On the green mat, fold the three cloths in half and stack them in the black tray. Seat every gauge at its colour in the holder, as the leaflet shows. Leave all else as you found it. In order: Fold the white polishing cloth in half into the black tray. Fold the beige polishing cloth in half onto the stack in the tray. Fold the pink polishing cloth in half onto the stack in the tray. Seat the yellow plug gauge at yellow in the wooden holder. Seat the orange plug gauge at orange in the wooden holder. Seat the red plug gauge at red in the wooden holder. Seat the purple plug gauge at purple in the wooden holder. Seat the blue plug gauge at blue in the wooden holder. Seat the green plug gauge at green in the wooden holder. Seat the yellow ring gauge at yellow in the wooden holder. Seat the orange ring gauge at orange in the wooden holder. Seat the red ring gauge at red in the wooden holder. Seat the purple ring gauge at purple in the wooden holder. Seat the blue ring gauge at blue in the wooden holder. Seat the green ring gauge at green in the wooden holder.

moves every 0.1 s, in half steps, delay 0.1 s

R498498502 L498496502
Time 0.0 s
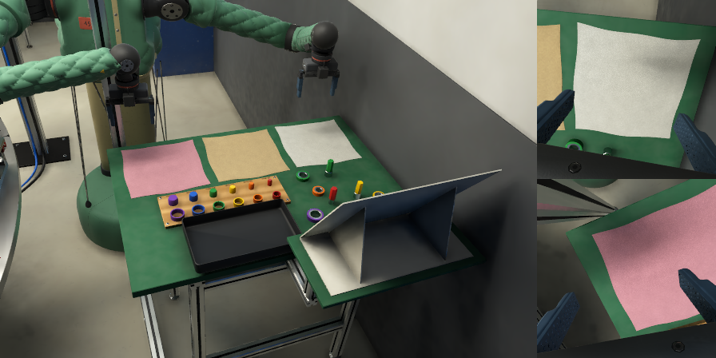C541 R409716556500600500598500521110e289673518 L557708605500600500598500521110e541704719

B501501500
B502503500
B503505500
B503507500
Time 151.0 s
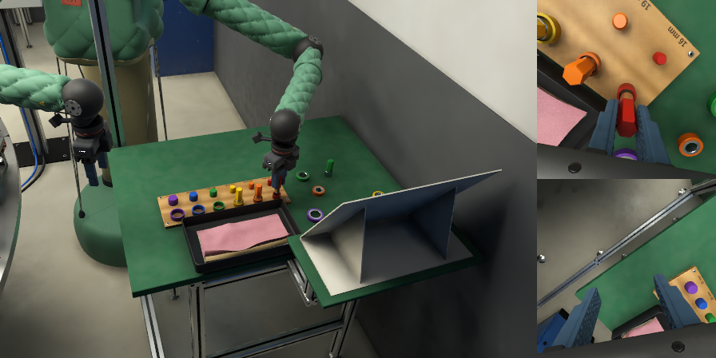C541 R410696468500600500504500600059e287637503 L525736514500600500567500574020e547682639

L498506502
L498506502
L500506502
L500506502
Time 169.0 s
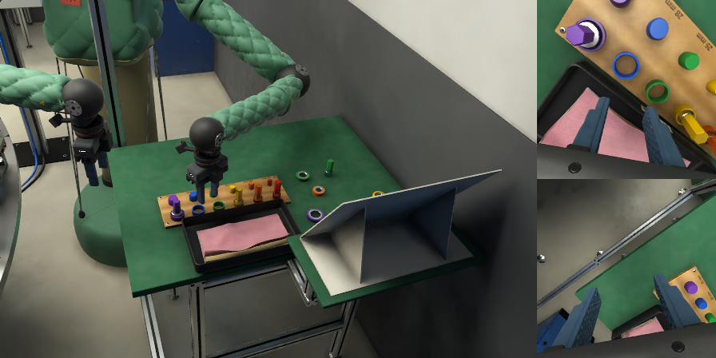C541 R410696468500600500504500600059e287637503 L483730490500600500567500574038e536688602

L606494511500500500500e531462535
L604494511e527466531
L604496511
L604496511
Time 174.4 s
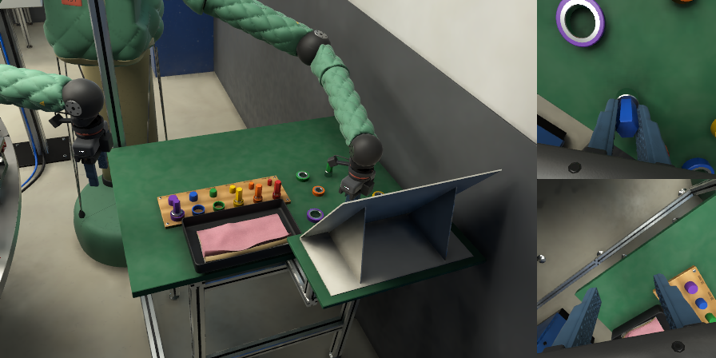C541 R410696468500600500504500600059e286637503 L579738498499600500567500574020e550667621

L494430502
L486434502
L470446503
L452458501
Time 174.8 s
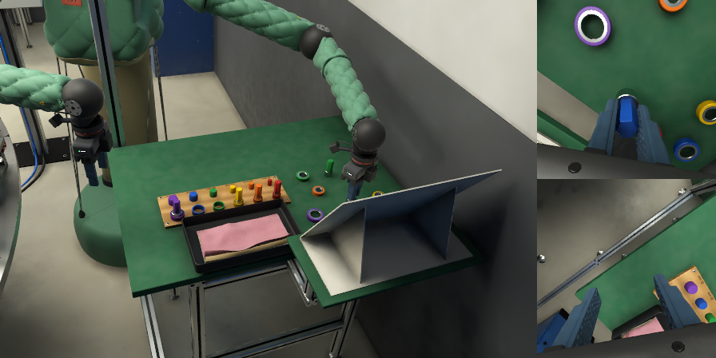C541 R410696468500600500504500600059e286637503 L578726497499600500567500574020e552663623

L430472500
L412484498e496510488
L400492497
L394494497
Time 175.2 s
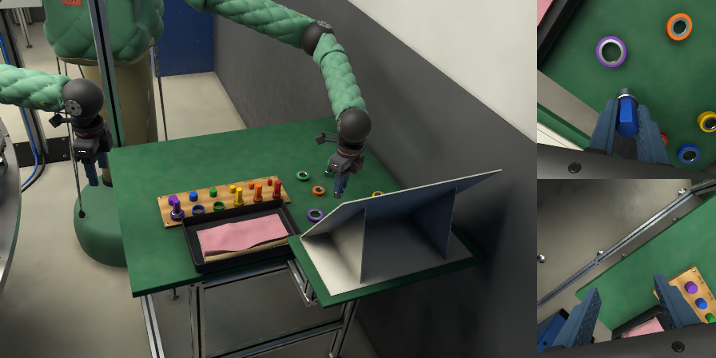C541 R409696468500600500504500600059e286637503 L560721497500600500567500574020e553661624

L394496497
L392496497
L392496497
L394494497
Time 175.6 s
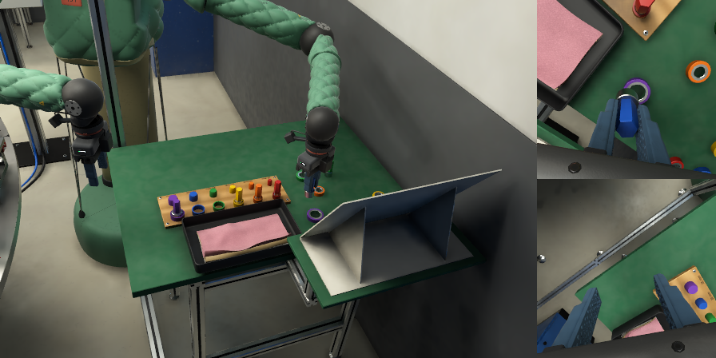C541 R410696468500600500504500600059e287637503 L542721496500600500567500574020e551665623

L394494497
L390494497
L394496497
L394496497
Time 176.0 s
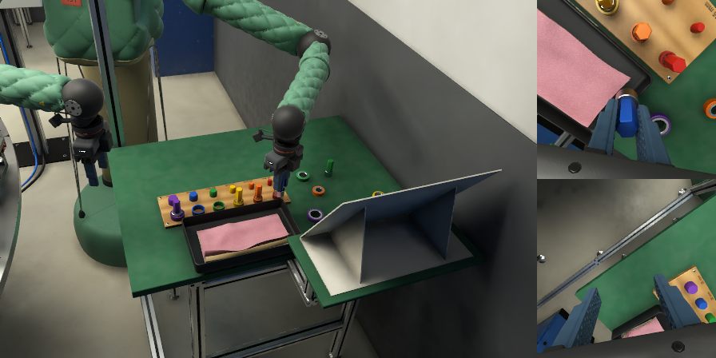C541 R410696468500600500504500600059e287637503 L520721495500600500567500574020e549671618

L394496497
L392496499e473538453
L392496497
L396494497
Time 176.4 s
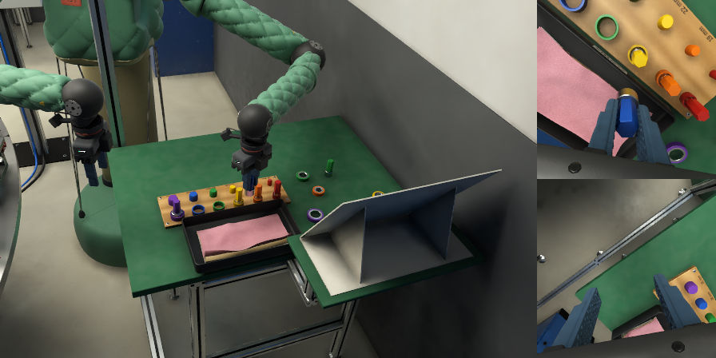C541 R410696468500600500504500600059e287637503 L496721494500600500567500574020e544677611

L394498497
L400498499
L412502498
L424508500
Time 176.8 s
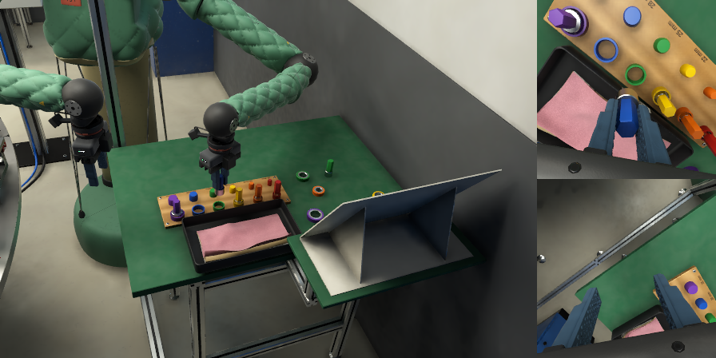C541 R409696468500600500504500600059e287637503 L478721493499600500567500574020e538685602

L446516499
L464524499
L480530501
L488530502
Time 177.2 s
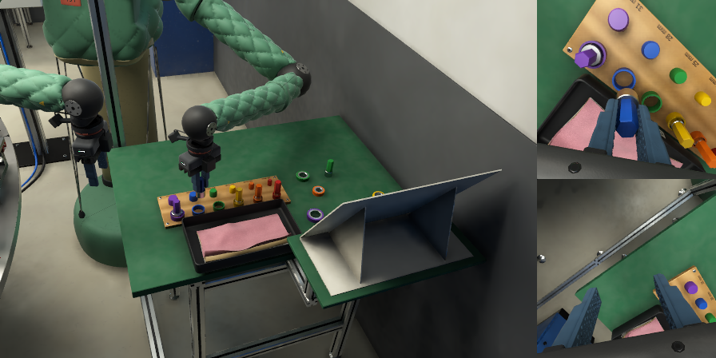C541 R410696468500600500504500600059e287637503 L468726493499600500567500574020e534690599

L494528502
L498522502
L498514502
L498506502
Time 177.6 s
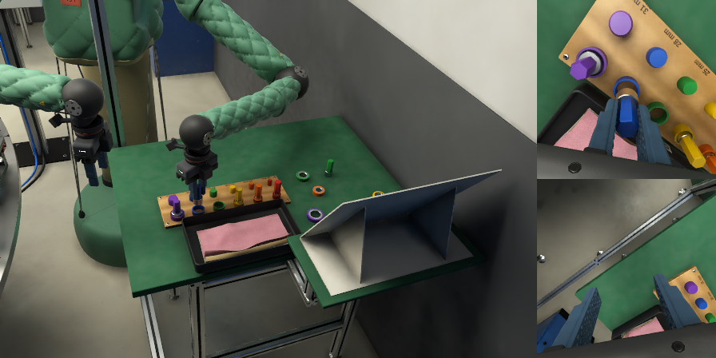C541 R410696468500600500504500600059e287637503 L467733493499600500567500574020e533692600

hold
L498498502
hold
hold
hold
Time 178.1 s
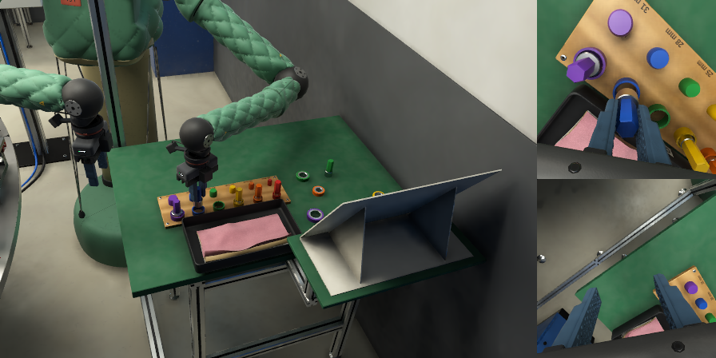C541 R410696468500600500504500600059e287637503 L467733493499600500567500574020e533692600

L498498502
L498500502
L498504500
L498506500
L498506502
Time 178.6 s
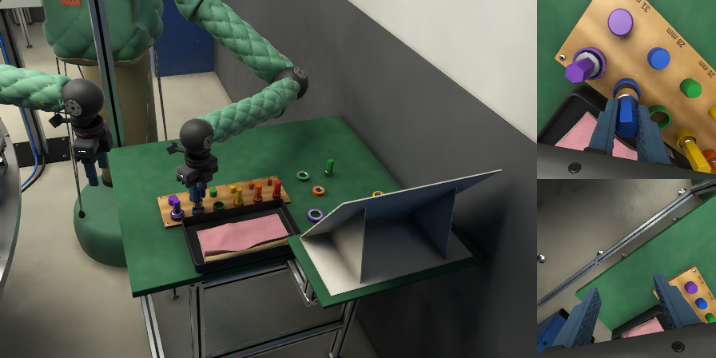C541 R410696468500600500504500600059e287637503 L467735493499600500567501574020e533693600

L498506502
L498506502
L498508502
L500506502
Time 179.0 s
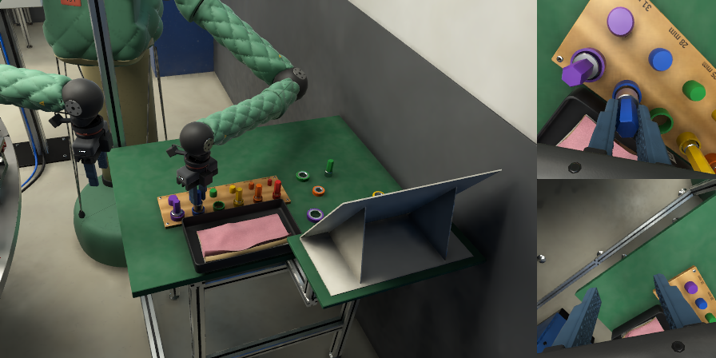C541 R410696468500600500504500600059e287637503 L467737493499600500567500574020e532693601

L498506502
L498506500
L498506502
L498506502
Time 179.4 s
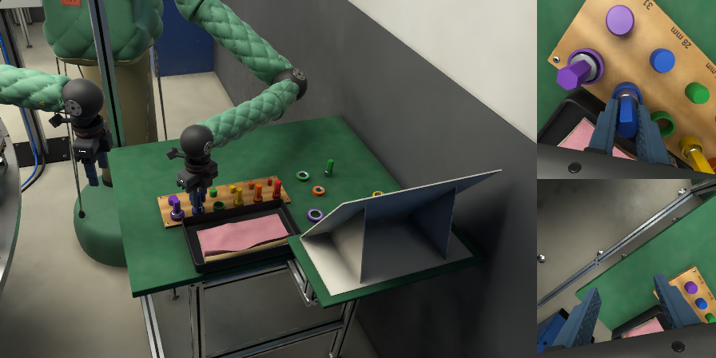C541 R410696468500600500504500600059e287637503 L467739493499600500567500574020e532694601

L498506502
L498506502
L498504502
L498506502
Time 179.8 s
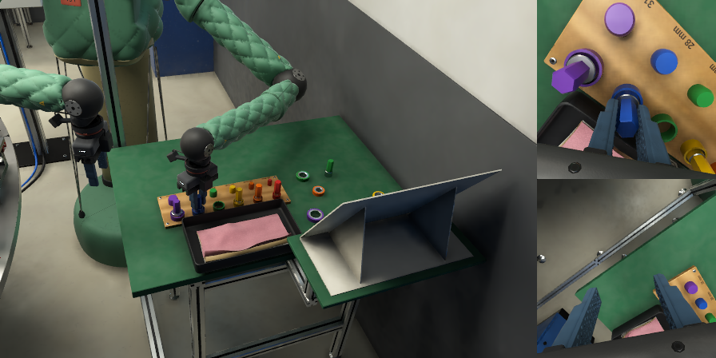C541 R410696468500600500504500600059e287637503 L467741493499600500567501574020e532695601

L498506502
L498506502
L498496502
hold
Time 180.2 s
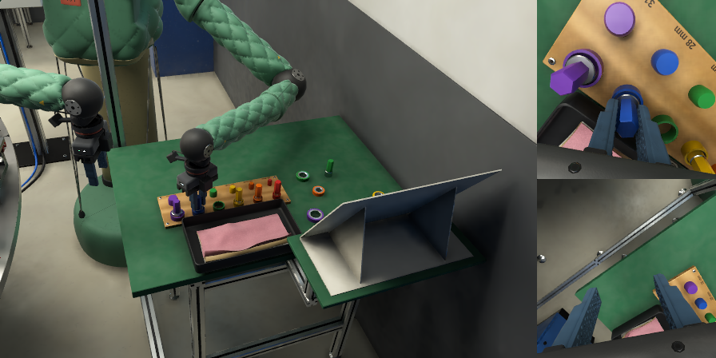C541 R409696468501600500504500600059e287637503 L467741493500600500567500574020e532695601

hold
hold
hold
hold
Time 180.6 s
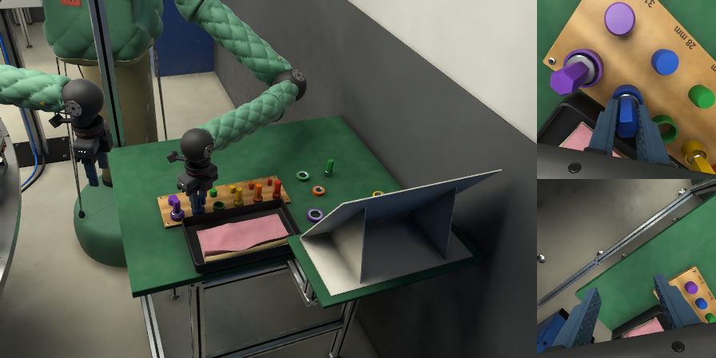C541 R410696468500600500504500600059e287637503 L467741493499600500567500574020e532695601

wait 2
L498498502500500500513
hold
L498496502
hold
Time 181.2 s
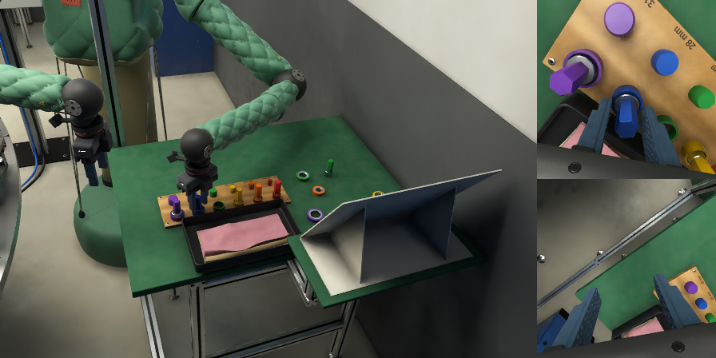C541 R410696468500600500504500600059e287637503 L467741493499600500567500574033e532695601

L500496502500500500505
L500494502
L498490502
L496480502
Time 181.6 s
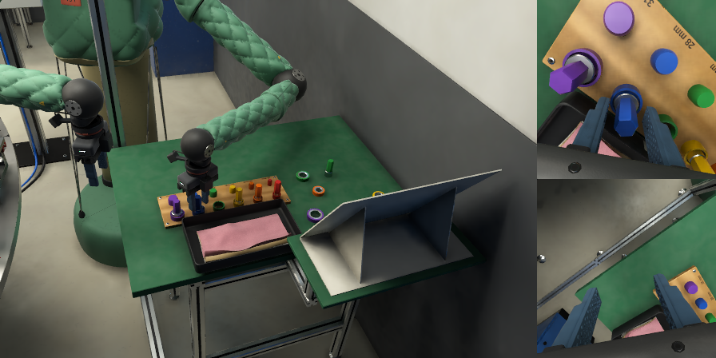C541 R410696468500600500504500600059e287637503 L467741493499600500567500574038e532695601

L498470502
L498458500
L498452500
L498456502
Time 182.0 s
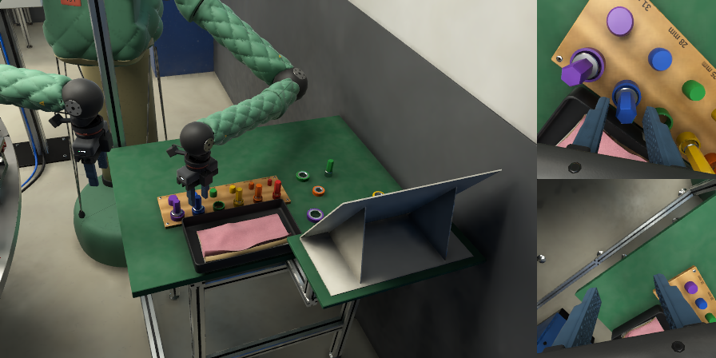C541 R410696468500600500504500600059e287637503 L467734493499600500567500574038e533693600

L498468502
L498482502
hold
hold
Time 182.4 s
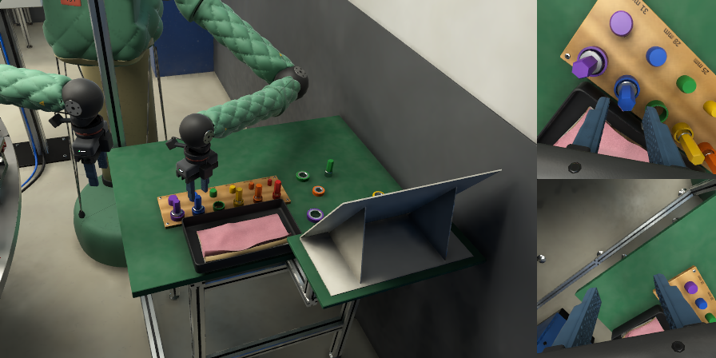C541 R410696468500600500504500600059e287637503 L467730493499600500567500574038e533692600

hold
Le486518492
Le474540495
L496496502e462556497
Le458562499
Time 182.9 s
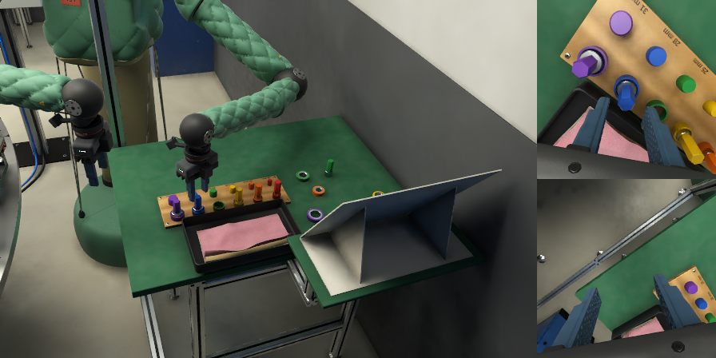C541 R409696468500600500504500600059e287637503 L467730493499600500567501574038e530698600

Le462552497
hold
L500496502
hold
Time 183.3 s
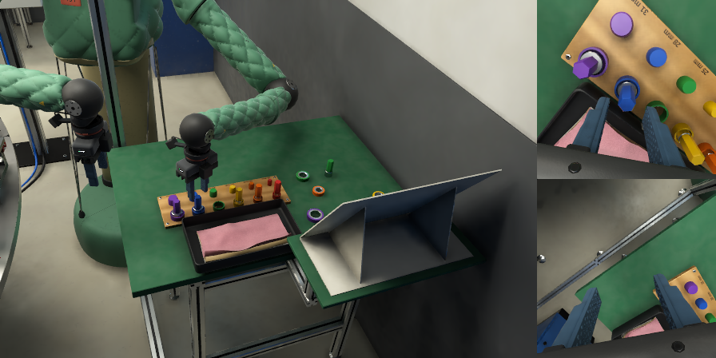C541 R410696468501600500504500600059e287637503 L467730493499600500567501574038e526704601

hold
hold
L506496506
L516496512e518478504
L533496521e536456517
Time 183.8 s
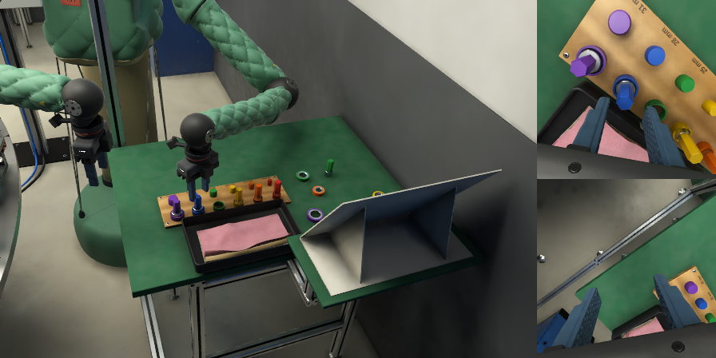C541 R410696468501600500504500600059e287637503 L469730494499600500567500574038e528702602

L549496529e541456531
L569496540
L579496548
L587494550
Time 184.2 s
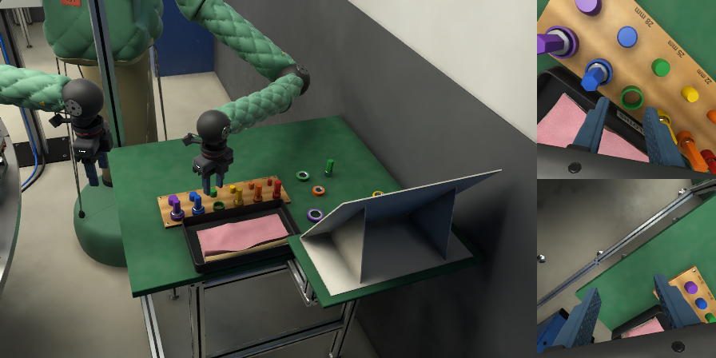C541 R410696468500600500504500600059e287637503 L482730501499600500567501574038e538692613

L592494554500500498500
L592496554
L593494553
L593496553
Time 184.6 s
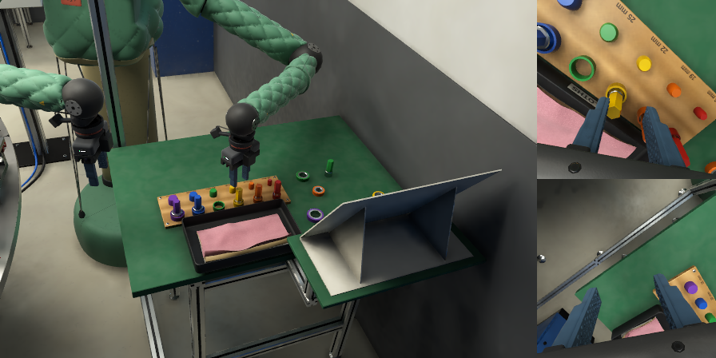C541 R410696468501600500504500600059e287637503 L503730512500600500567500574038e548678629

L595494553
L593496553
L592494554
L592494556
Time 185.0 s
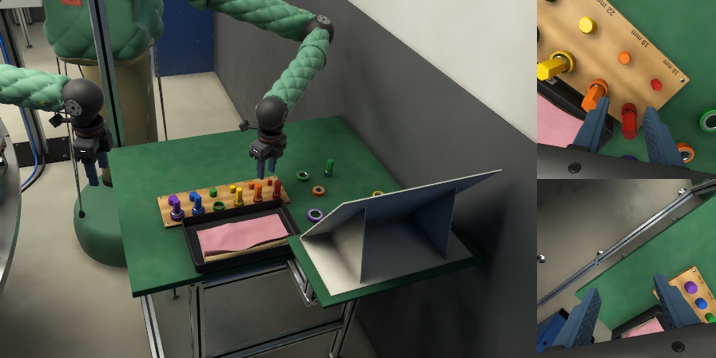C541 R410696468501600500504500600059e287637503 L520730521500600500567500574038e555657642

L594494555
L592494554
L593494553
L592494554e498380502
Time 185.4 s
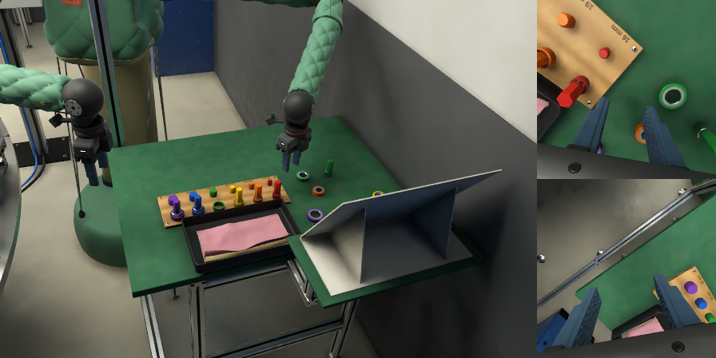C541 R410696468501600500504500600059e287637503 L542729533500600500567500574038e559622647

L590494554
L585496552
L579502548
L567508540
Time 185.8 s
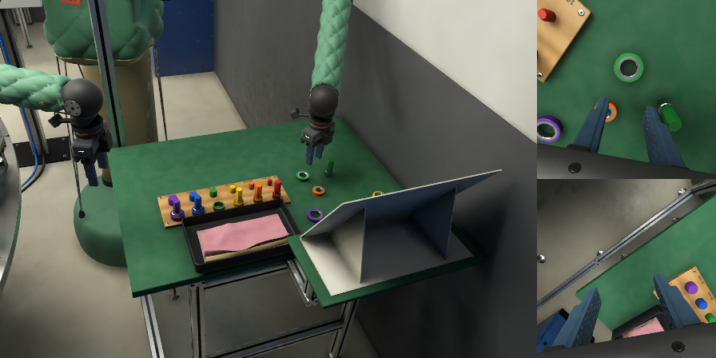C541 R409696468501600500504500600059e287637503 L558730542500600500567500574038e556602647

L557510534
L545510527
L531508521500500498500
L518506514
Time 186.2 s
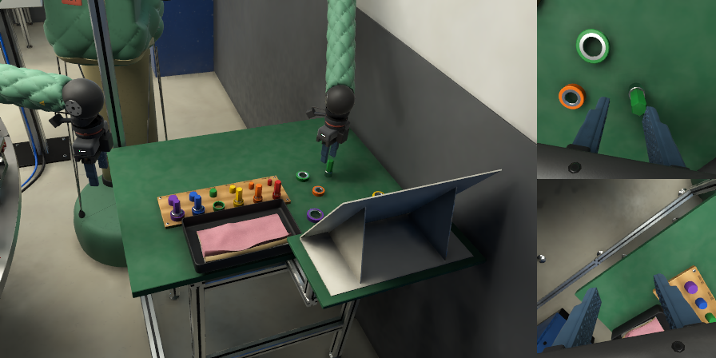C541 R410696468500600500504500600059e287637503 L568733547500600500567500574038e556599648

L510502510
L504500506
hold
hold
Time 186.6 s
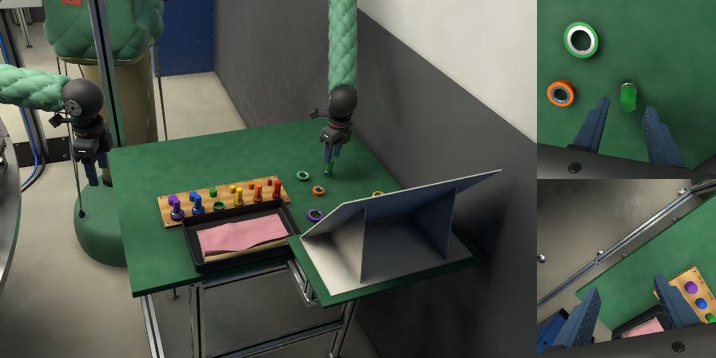C541 R410696468500600500504500600059e287637503 L570734548500600500567500574038e556599648

hold
L498498502
L498504502
L500512504500502500500
L500518504
L500524504
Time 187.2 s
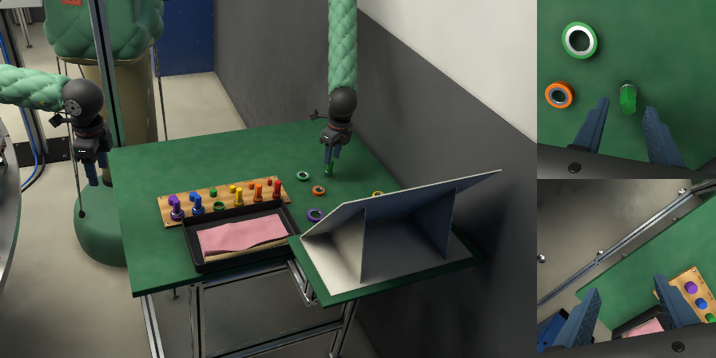C541 R410696468501600500504500600059e287637503 L570736548500600500568500574038e556602648

L500526502500500500497
L498528502
L498522502
L496516502498500500495
